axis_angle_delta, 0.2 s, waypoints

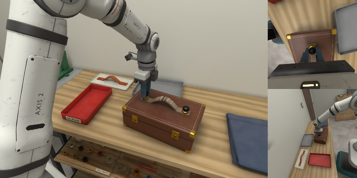R 565 1 943, -1 0 -100, 100 5 -1, 23. Camera 58 -292 1355, 68 48 -56, 56 -83 -1

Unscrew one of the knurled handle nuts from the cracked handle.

position: 0.0 0.0 0.3; rotation: 0.14 0.09 -0.99 0.3; gripper: 0.0
